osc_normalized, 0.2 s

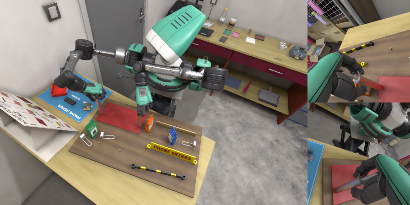R 407 -298 167, -1 0 -100, -81 58 1, 21, tips 14 29 124, 24 65 126, 6 65 126, -10 40 66, -21 39 59. L 408 -50 175, 0 1 -100, -87 -49 -1, 22, tips 14 -28 125, 24 -65 126, 6 -65 125, -10 -41 66, -21 -39 59. Base. Camera 869 113 808, -64 -14 -75, -30 95 8

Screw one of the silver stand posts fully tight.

[0.004, -0.003, -0.002, 0.000, 0.000, 0.000, 0.55, 0.000, 0.000, 0.000, 0.000, 0.000, 0.000, 0.000, 0.000, 0.000, 0.000, 0.000, 0.000, 0.000, 0.000, 0.000, 0.000, 0.000, 0.000, 0.000, 0.000, 0.000, 0.53, 0.000, 0.000, 0.000, 0.000, 0.000, 0.000, 0.000, 0.000, 0.000, 0.000, 0.000, 0.000, 0.000, 0.000, 0.000, 0.000, 0.000, 0.000]
